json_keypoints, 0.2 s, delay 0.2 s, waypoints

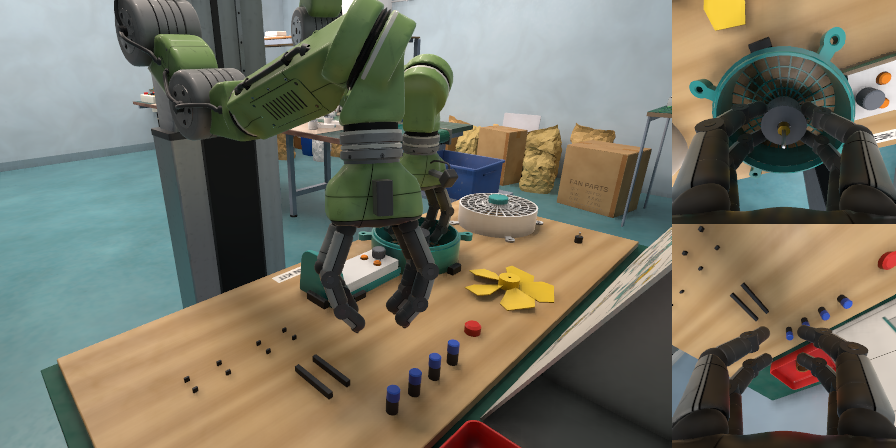R 601 -201 111, 17 -12 -98, 56 83 0, 30, tips 18 -23 147, 18 23 147, -18 23 146, -18 -23 147. L 427 88 55, 0 0 -100, -33 -94 0, 38, tips 19 26 146, 18 -28 147, -18 -27 146, -18 27 146. Base. Camera 853 -475 351, -70 61 -37, 67 75 -2
{"right": {"points": [580.3, -187.1, 228.2, 587.1, -221.5, 110.8, 615.1, -180.4, 110.9], "thumb": [18.1, -22.9, 146.6], "index": [18.4, 22.9, 146.5], "middle": [-18.4, 23.0, 146.4], "ring": [-18.4, -22.9, 146.9]}, "left": {"points": [426.9, 87.9, 175.1, 417.2, 60.4, 55.2, 436.2, 114.8, 55.0], "thumb": [19.2, 26.1, 146.2], "index": [18.4, -27.6, 146.5], "middle": [-18.4, -27.0, 146.2], "ring": [-18.4, 26.9, 146.4]}, "base": [0.0, 0.0, 0.000]}

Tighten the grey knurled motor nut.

{"right": {"points": [579.4, -186.0, 228.0, 587.3, -221.5, 111.0, 614.9, -180.1, 110.9], "thumb": [18.1, -22.5, 146.2], "index": [18.4, 23.2, 146.6], "middle": [-18.4, 24.2, 146.3], "ring": [-18.4, -23.4, 146.7]}, "left": {"points": [427.0, 87.7, 175.4, 440.0, 55.8, 55.4, 413.6, 119.1, 55.3], "thumb": [18.2, 32.7, 146.1], "index": [18.4, -31.8, 146.5], "middle": [-18.4, -31.8, 146.2], "ring": [-18.4, 32.6, 146.4]}, "base": [-0.2, -0.3, 0.000]}
